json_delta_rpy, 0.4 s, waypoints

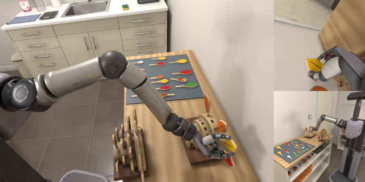R 107 -791 148, 11 -97 24, -64 -25 -73, 25, tips 13 13 104, 13 64 105, 5 38 53, -8 35 47. Base. Camera -263 -630 712, 70 24 -67, 23 -97 -11

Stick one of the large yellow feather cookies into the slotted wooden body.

{"arm": {"position": {"x": 8.4, "y": 3.7, "z": -8.3}, "rotation": {"roll": -0.3, "pitch": -0.3, "yaw": 0.0}, "grip": 0.13, "thumb": {"thumb_x": 0.8, "thumb_y": 11.5, "thumb_z": -1.7}, "index": {"index_x": 1.1, "index_y": -11.7, "index_z": -1.9}, "middle": {"middle_x": 0.0, "middle_y": 0.0, "middle_z": -0.1}, "ring": {"ring_x": 0.0, "ring_y": -0.7, "ring_z": 0.7}}, "base": {"forward": 0.1, "left": 0.0, "turn_left": 0.0}}
